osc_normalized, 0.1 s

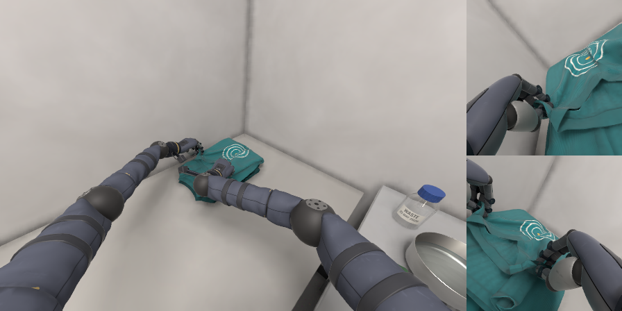R 683 143 904, 49 5 -87, 84 -30 46, 0, tips 18 44 122, 23 59 126, 5 57 125, -13 51 121, -28 53 110. L 813 284 901, 44 -22 -87, -75 44 -49, 0, tips 13 -57 117, 25 -58 125, 2 -59 125, -12 -53 122, -27 -55 110. Base. Head 8 36. Camera 137 12 1406, 80 11 -59, 14 -99 0

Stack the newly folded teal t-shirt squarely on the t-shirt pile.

[-0.018, 0.003, 0.028, 0.000, 0.000, 0.000, 1.00, 0.000, 0.000, 0.000, 0.000, 0.000, 0.000, 0.000, 0.000, 0.000, 0.000, 0.000, 0.000, 0.000, 0.000, 0.000, -0.004, 0.014, 0.030, -0.005, -0.014, -0.018, 1.00, 0.000, 0.000, 0.000, 0.000, 0.000, 0.000, 0.000, 0.000, 0.000, 0.000, 0.000, 0.000, 0.000, 0.000, 0.000, 0.000, 0.000, 0.000, 0.000, 0.000]
